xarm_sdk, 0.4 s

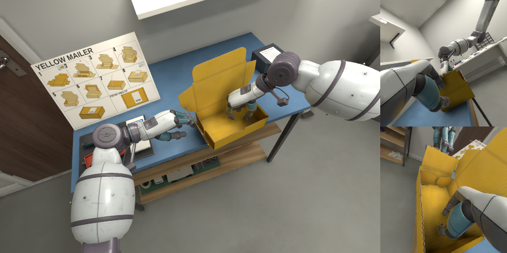R 750 -56 804, -3 -2 -100, 50 87 -3, 15, tips 21 33 153, 23 83 155, 9 54 93. L 728 169 883, 8 -61 -79, -12 78 -62, 14, tips 21 -35 153, 23 -85 156, 9 -54 93. Base. Camera 377 206 1426, 55 -8 -83, -33 -94 -12
right.set_servo_cartesian([750.2, -56.1, 804.4, -178.0, -0.6, 150.2])
right.set_gripper_position(107)
right.move_thumb(21.3, 33.2, 153.1)
right.move_index(22.7, 83.0, 154.7)
right.move_middle(8.7, 54.3, 92.7)
left.set_servo_cartesian([727.9, 169.3, 883.1, -141.9, -0.5, -171.7])
left.set_gripper_position(98)
left.move_thumb(21.0, -35.4, 153.2)
left.move_index(22.6, -84.8, 155.9)
left.move_middle(8.7, -54.2, 92.7)
base.move(0.0, 0.0, 0.0)

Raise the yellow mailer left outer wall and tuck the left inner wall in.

right.set_servo_cartesian([746.4, -59.7, 785.3, -175.6, -0.8, 150.5])
right.set_gripper_position(117)
right.move_thumb(21.6, 34.1, 153.2)
right.move_index(22.7, 84.9, 156.2)
right.move_middle(8.7, 54.2, 92.8)
left.set_servo_cartesian([733.8, 136.5, 881.0, -140.2, -0.5, -171.8])
left.set_gripper_position(94)
left.move_thumb(21.0, -34.9, 153.0)
left.move_index(22.6, -82.7, 154.9)
left.move_middle(8.7, -54.1, 92.8)
